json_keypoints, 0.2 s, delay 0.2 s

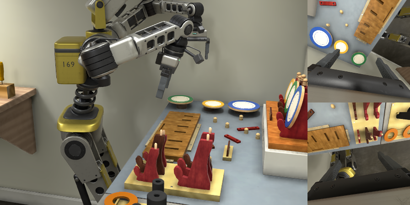R 283 -341 293, -25 5 -97, -19 -98 0, 110. L 441 198 292, -1 0 -100, -100 0 1, 110. Base. Camera 233 -1543 640, 2 95 -31, 100 -2 0
{"right": {"points": [312.9, -347.8, 409.1, 295.2, -277.7, 293.3, 270.2, -405.2, 292.9]}, "left": {"points": [442.1, 197.8, 411.7, 376.4, 198.1, 292.1, 506.4, 198.0, 291.3]}, "base": [0.0, 0.0, 0.000]}

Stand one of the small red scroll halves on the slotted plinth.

{"right": {"points": [312.1, -347.6, 409.0, 294.7, -277.5, 293.2, 269.7, -405.1, 292.7]}, "left": {"points": [440.7, 198.8, 412.7, 375.4, 199.0, 292.9, 505.4, 198.9, 292.5]}, "base": [37.3, -2.0, -0.067]}
